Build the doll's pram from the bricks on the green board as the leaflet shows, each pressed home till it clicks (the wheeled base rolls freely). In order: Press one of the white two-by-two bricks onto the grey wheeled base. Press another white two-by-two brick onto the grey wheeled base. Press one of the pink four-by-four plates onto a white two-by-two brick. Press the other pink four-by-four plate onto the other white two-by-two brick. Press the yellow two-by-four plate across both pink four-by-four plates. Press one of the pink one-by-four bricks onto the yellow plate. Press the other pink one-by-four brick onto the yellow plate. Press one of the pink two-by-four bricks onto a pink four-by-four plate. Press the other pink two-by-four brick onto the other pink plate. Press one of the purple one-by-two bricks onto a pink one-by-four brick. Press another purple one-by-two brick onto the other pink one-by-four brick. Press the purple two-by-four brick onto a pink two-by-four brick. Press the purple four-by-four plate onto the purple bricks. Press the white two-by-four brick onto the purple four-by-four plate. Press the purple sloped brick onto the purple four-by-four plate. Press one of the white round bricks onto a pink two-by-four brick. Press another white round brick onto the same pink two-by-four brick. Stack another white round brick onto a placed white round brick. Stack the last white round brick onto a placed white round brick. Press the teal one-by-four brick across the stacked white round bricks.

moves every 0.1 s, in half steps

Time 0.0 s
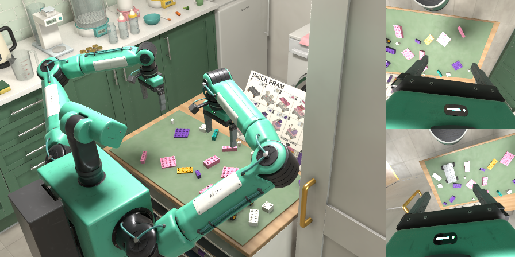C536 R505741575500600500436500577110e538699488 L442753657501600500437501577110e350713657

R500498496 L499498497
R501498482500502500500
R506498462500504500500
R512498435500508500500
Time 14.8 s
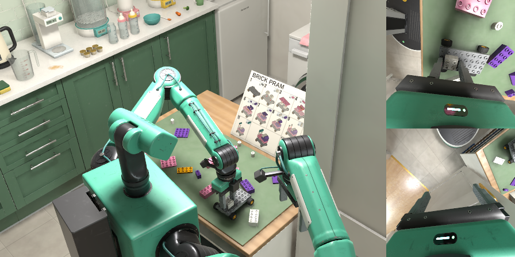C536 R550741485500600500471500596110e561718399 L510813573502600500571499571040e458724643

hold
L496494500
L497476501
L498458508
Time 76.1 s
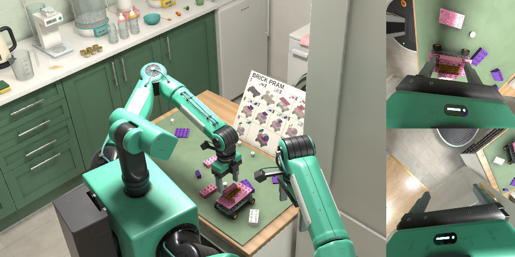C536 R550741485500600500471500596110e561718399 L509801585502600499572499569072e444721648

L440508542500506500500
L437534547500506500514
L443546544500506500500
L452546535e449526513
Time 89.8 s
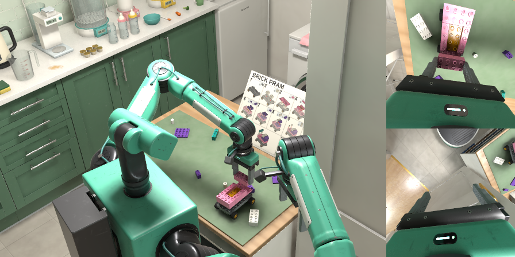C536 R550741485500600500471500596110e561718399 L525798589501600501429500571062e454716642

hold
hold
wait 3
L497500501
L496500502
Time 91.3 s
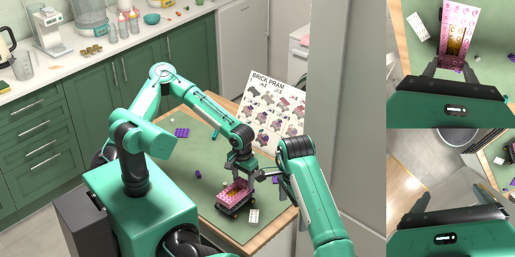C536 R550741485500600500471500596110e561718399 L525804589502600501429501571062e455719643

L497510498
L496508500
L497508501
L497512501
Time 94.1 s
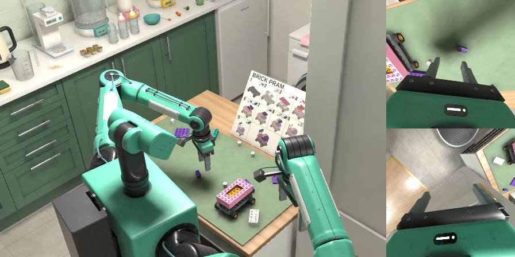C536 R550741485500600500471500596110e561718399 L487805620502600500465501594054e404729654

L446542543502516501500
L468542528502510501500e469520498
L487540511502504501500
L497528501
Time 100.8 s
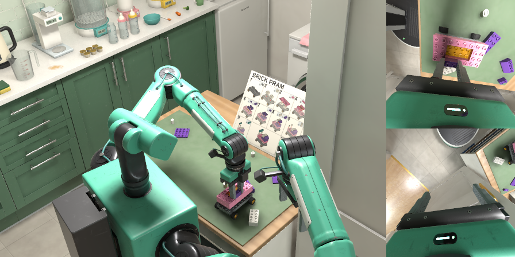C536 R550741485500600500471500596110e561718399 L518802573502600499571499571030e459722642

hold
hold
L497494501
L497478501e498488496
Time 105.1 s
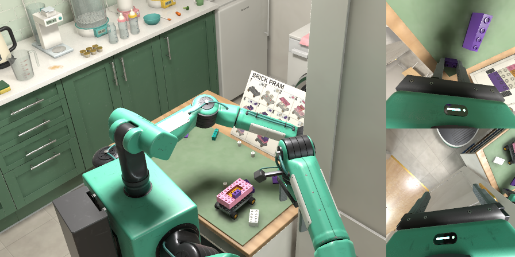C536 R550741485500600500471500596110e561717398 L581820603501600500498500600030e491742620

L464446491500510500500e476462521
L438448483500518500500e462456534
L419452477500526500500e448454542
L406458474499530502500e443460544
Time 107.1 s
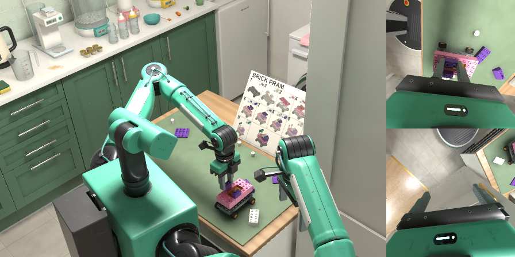C536 R550741485500600500471500596110e561717399 L509799581501600499570500571030e447721647

L497498501
hold
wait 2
L498504499
L498508499501502498500
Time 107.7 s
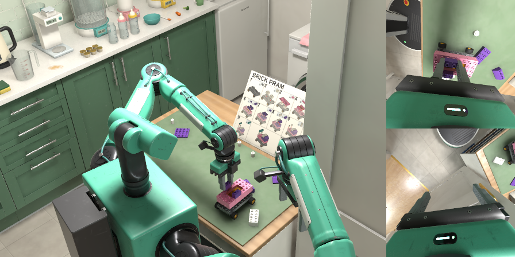C536 R550741485500600500471500596110e561717399 L509799581501600499570500571030e447721647

L498508499
L497506501
L497506501
L498506499
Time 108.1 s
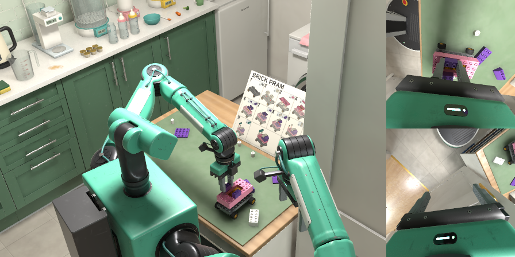C536 R550741485500600500471500596110e561717399 L509801581502600500571499571030e447722647

L498506499
L497508501
L497508501
L496508500
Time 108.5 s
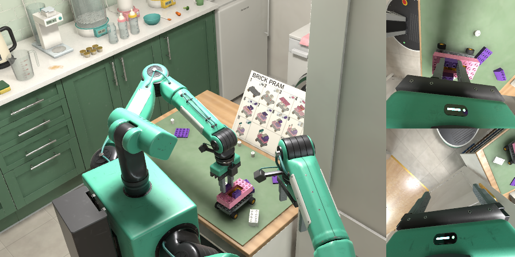C536 R550741485500600500471500596110e561717399 L509802581502600500571499571030e447722647

L497510501
hold
L497508501500500500500
hold
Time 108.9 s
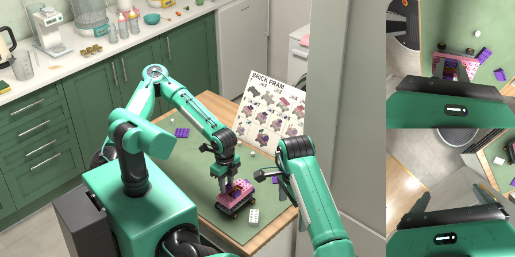C536 R550741485500600500471500596110e561717399 L509802581502600500571499571030e448722647

hold
L498504499
L498498499500500500510
hold
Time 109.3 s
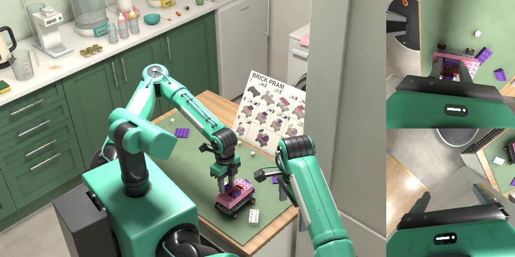C536 R550741485500600500471500596110e561717399 L509802581501600499571499571040e448723647

L498496499
L497480498
L497460501500504500500e490476497
L504456509500522500500
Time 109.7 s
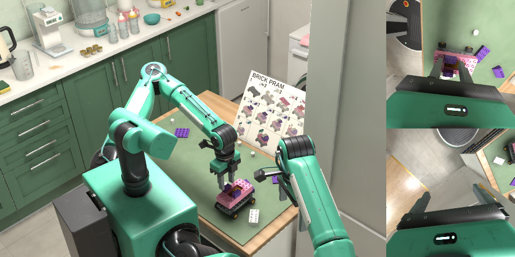C536 R550741485500600500471500596110e561717399 L509796581501600499573499568040e447720647

L513462517500544500538
L521478524500560500500
L524492527500570500500e501512503
L525500528501572498500e502514504
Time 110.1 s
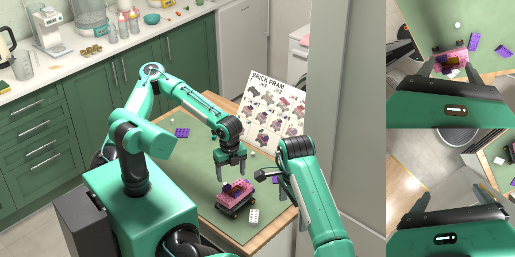C536 R550741485500600500471500596110e561718399 L514793587501600499596499528078e445720647

L524500527501572498500e501516505
L522502526500574500500e504518505
L524506527500574500500e507520504
L525508528501574498500e508520502
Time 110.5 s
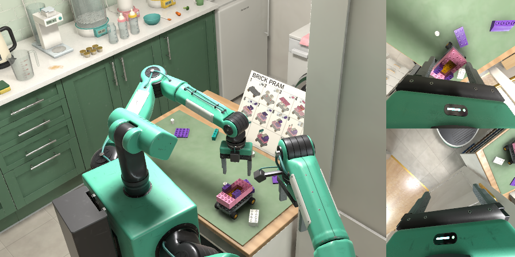C536 R550741485500600500471500596110e561717399 L520794593501600499596499473078e446724648

L525508528501572498500e508520502
L524510527500572500500e511520501
L524510527500574500500e511518501
L524512527501574498500e512518500
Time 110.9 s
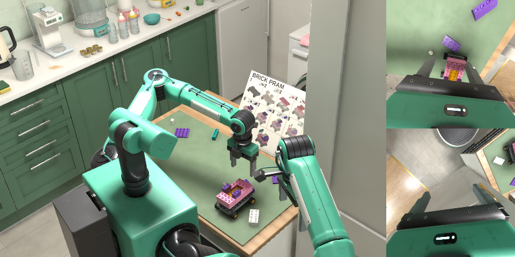C536 R550741485500600500471500596110e561717399 L526796599500600499568500426078e448728649

L524516527501572498500e512520500
L516540521500554500500e510532503
L507570511500530500500e515540502
L501574505501512498500e513536501
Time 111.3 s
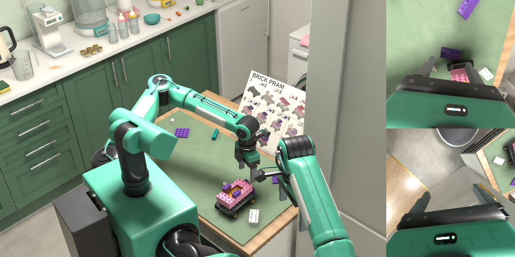C536 R550741485500600500471500596110e561717398 L529807603500600500539500408078e450734649

L499558502e509528500
L498538499e507518499
L497522498
L497510498
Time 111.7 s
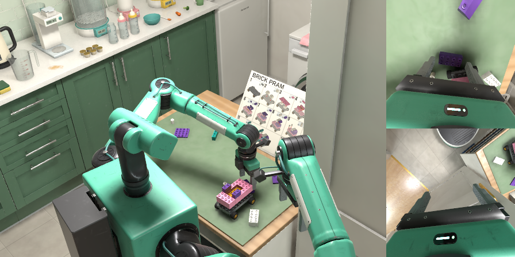C536 R550741485500600500471500596110e561717398 L529815603500600500539500408078e452738649

L497502501
hold
hold
L495510497
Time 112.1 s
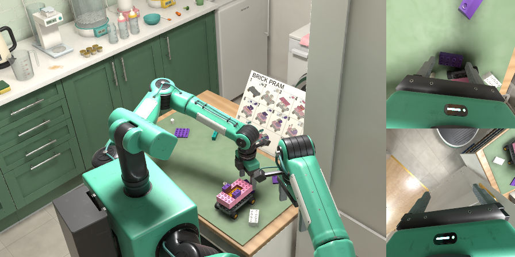C536 R550741485500600500471500596110e561717398 L529816603500600500539500408078e451739649

L490522497
L492522498
L496518500
L498512499
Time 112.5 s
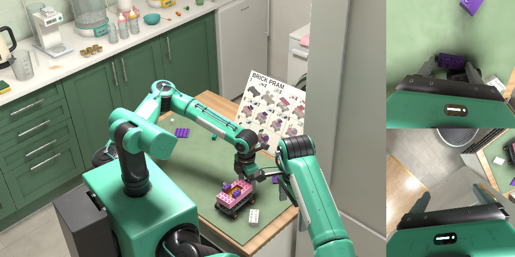C536 R550741485500600500471500596110e561717398 L528820603500600500539500408078e452741649

L498506499500500500460
L498502499500500500460
L497502501500500500460
L497500501500500500490
L497500501498500499490
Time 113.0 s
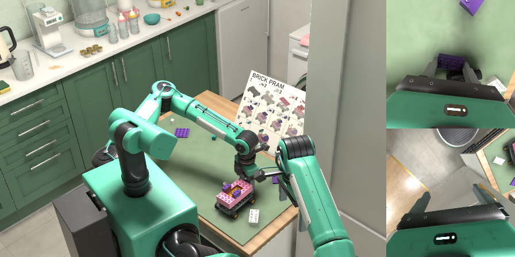C536 R550741485500600500471500596110e561717398 L529821603500600500539500408062e452742649

L497502501498500499490
L497504501500500500500
hold
hold
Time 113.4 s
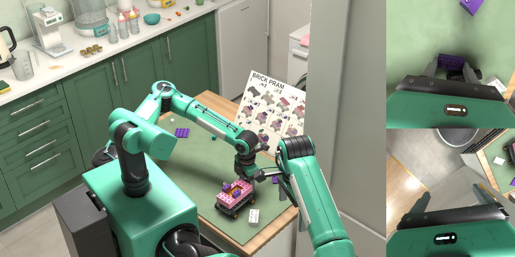C536 R550741485500600500471500596110e561717398 L529821603500600500539500408062e452742649

L500480500
L502456501
L502430501e494466499
L502414501e495460497
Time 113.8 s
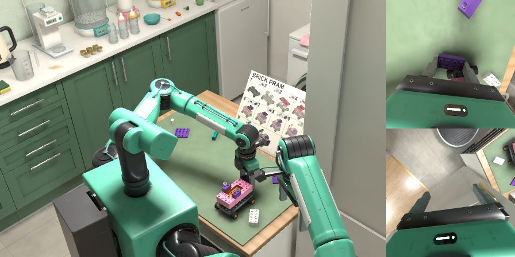C536 R550741485500600500471500596110e561718399 L529813603501600500539500408062e451738649

L498402499e490454497
L492402493499498502500e491454495
L473416471499490502500e489460496
L455432445500482500500e490462494
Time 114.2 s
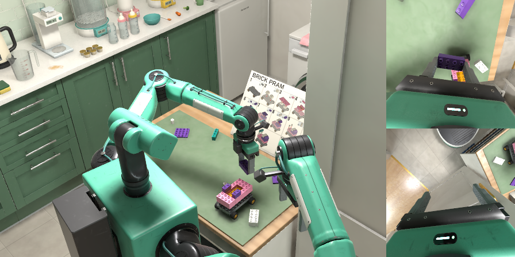C536 R550741485500600500471500596110e561717398 L527793600500600499542499409062e448728648

L445454427500476500500e495466493
L441470418500472500500
L440480415499470502500
L442490416499470502500
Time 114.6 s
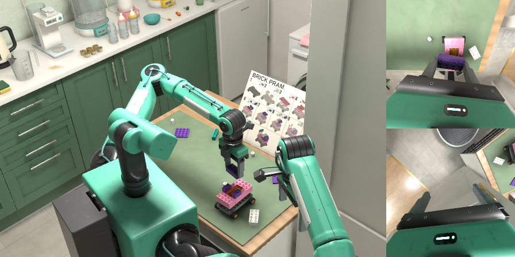C536 R550741485500600500471500596110e561718399 L515785583501600500559499420062e448721647

L449510427499474502500e521484487
L461526443500482500500e525494489
L477536468500490500500e521510496
L489540487497496501500e513518501
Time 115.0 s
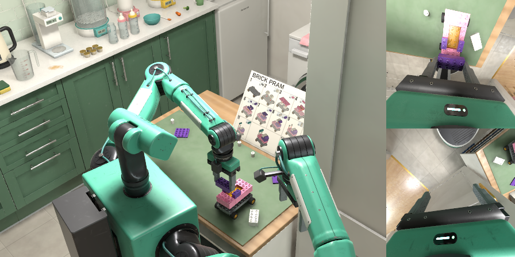C536 R550741485500600500471500596110e561717399 L507790571501600500570499429062e452720644

L497532498
L497518501
hold
L497500501501500498500
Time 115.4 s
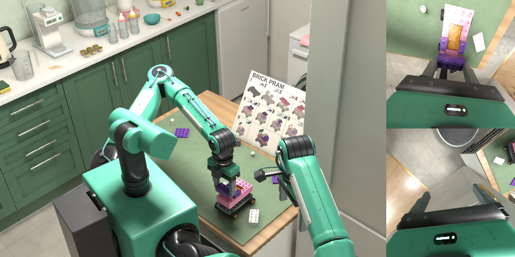C536 R550741485500600500471500596110e561717399 L507795571500600499571499429062e453722645

hold
hold
hold
L497510501
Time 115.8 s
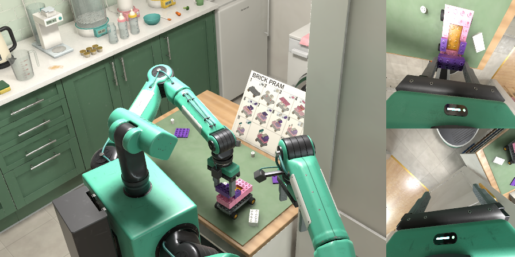C536 R550741485500600500471500596110e561717399 L507795571501600499571499429062e453722645

L497522501502500501500
L499522502
L501516503
L499514502
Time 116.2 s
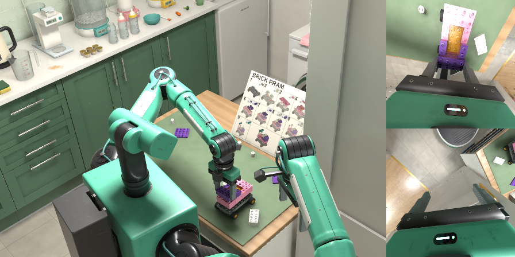C536 R550741485500600500471500596110e561717399 L507800571500600500571500429062e455725645

L497510501
L497508501
L497508501
L497510501
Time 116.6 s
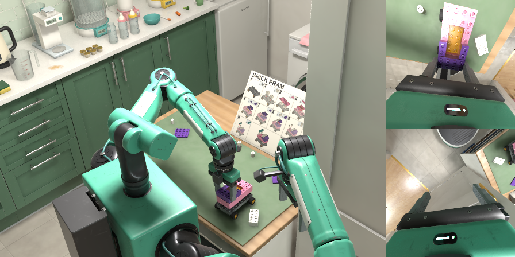C536 R550741485500600500471500596110e561717399 L508801571501600500571499429062e455726645

L497516501
L496520500
L496524500499500502500
hold
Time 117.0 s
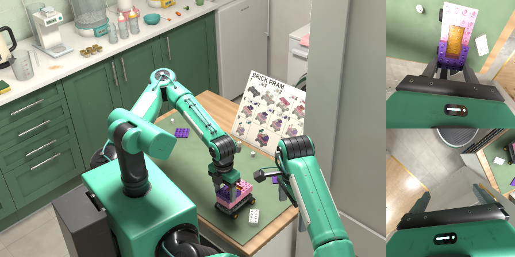C536 R550741485500600500471500596110e561717399 L507802571501600500571499429062e455726645

hold
L497510501
L497502501500500500510
L497500501
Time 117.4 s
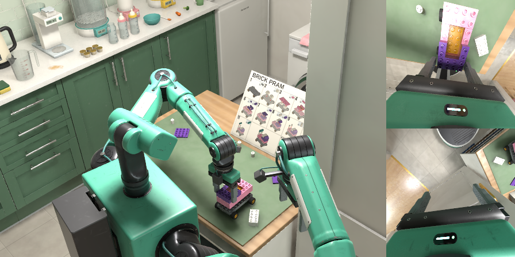C536 R550741485500600500471500596110e561718399 L508802571501600499571499429072e455727645

hold
L497496498
L497492498
L496476500e495482497
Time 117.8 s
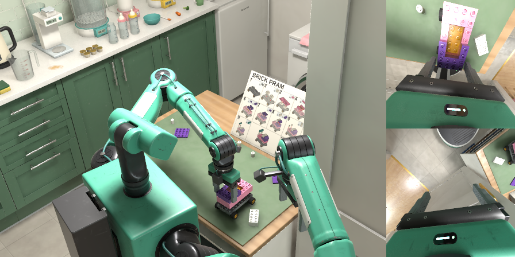C536 R550741485500600500471500596110e561717399 L507801571501600500571499429072e455726645

L495456504
L490438517500498500500
L484436537500494500490
L472458569500490500500
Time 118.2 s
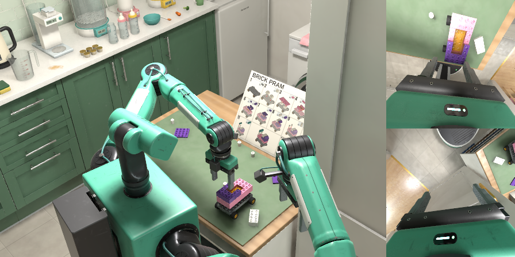C536 R550741485500600500471500596110e561718399 L505789577501600500573499431062e447721647

L464484595500486500500e399512532
L460502606500484500500e394522529
L459508608502484501500e394528525
L459512605502486501500e398532518
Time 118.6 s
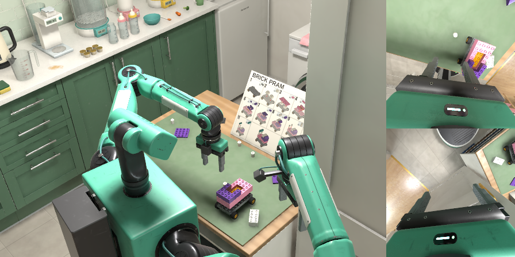C536 R550741485500600500471500596110e561718399 L497789600501600500580499440062e424725653

L460516604502486501500e404534512
L462516603500484500500e412534505
L462516603500484500500e417534501
L461516605502486501500e426532497
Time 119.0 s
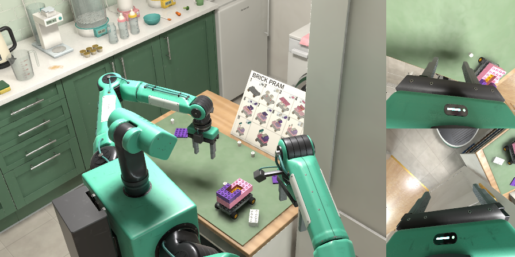C536 R550741485500600500471500596110e561717398 L489793623501600499586499450062e403733655

L461516605502486501500e435526493
L461516605502484501500e440524491
L461514605503484499500e446522490
L462516603502484501500e457522491
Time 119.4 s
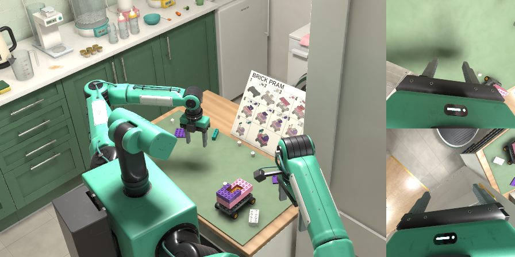C536 R550741485500600500471500596110e561718399 L480797646500600500592500460062e389738653

L462516603502484501500e466518492
L462516603500486500500e470514492
L462514603501486498500e474510492
L462514603503484499500
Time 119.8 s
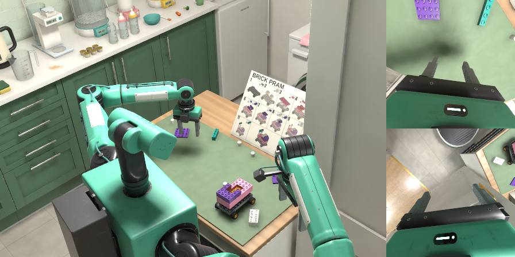C536 R550741486500600500471500596110e561718399 L472801669500600499596499471062e381742651

L462514603502484501500
L462514603502484501500
L463516601503486499500
L468524588503488499500
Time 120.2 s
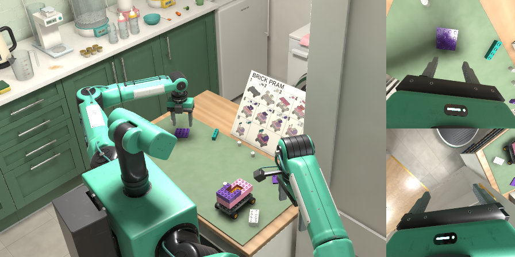C536 R550741486500600500471500596110e561718399 L463805692500600499598500482062e380744651

L476534571502490501500e518498505
L486540540502494501500
L497540514
L499530502
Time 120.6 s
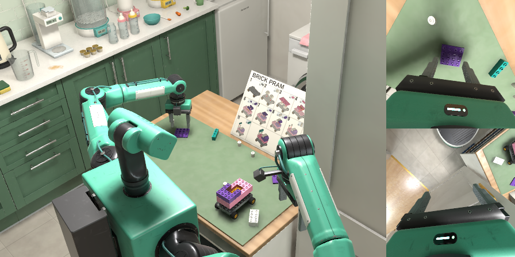C536 R550741486500600500471500596110e561718399 L461814700499600500599501486062e383744652

L501516498501498498500
L499506497
L499500497
hold
hold
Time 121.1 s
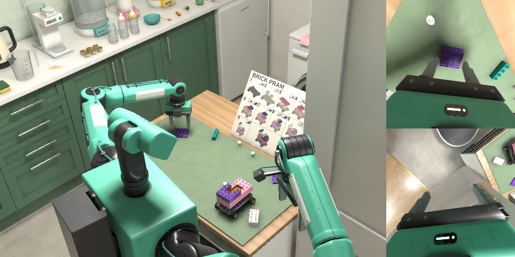C536 R550741486500600500471500596110e561718399 L461816700500600500599500486062e383745652

hold
hold
L500496496
L501496494
hold
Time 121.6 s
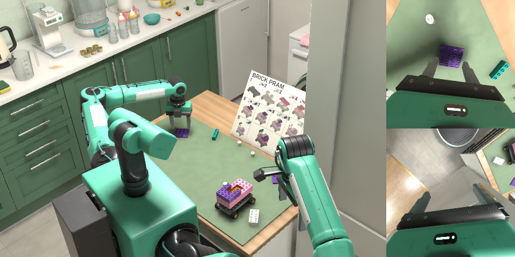C536 R550741486500600500471500596110e561718399 L461815699500600500599500486062e383745652

hold
hold
L500510500
L500522500500502500500
L498524499
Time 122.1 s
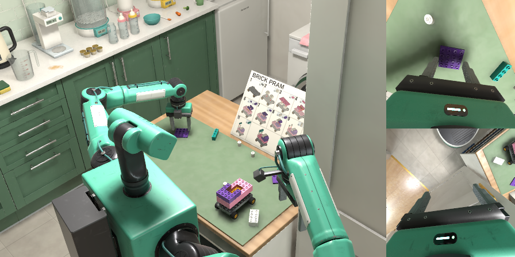C536 R550741486500600500471500596110e561718399 L461818700500600500599500486062e383745652

L499518497
L499510497
L499506497500500500460
L499502497500500500460
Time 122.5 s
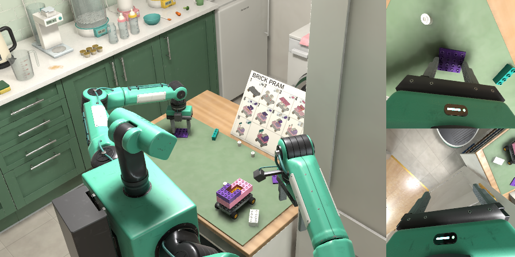C536 R550741486500600500471500596110e561718399 L461821700500600500599500485057e384746652

L499502497500500500490
L499502497501500498490
L499502497501500498490
hold
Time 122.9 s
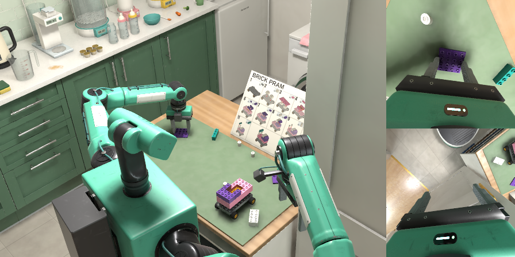C536 R550741486500600500471500596110e561718399 L461821700500600500599500485056e384746652

L499504497
hold
hold
L501480494
L503456486500498500500
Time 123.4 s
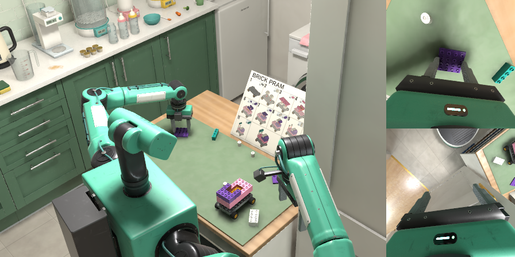C536 R550741486500600500471500596110e561718399 L462819699500600500599500486056e383746652

L514448460500492500500
L524456429500486500500e495486497
L534468409500482500500
L539474398500478500500
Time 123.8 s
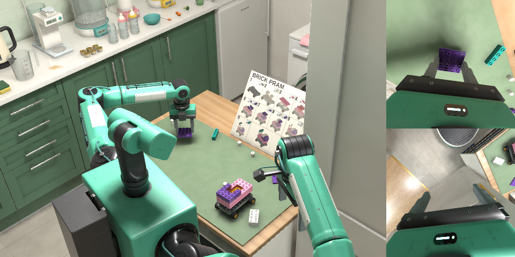C536 R550741485500600500471500596110e561718399 L468810684500600501600500497056e381744651

L540478394499478502500
L540478394497478501500
L540478394498478499500
L540478394500478500500e532482509
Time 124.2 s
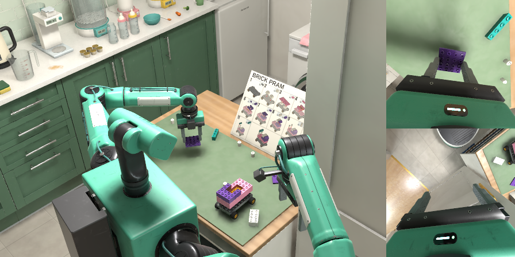C536 R550741486500600500471500596110e561718399 L476806661500600501599500514056e383743652

L540478394500478500500e538476510
L541476395498478499500
L541478395498478499500
L539478395497478501500
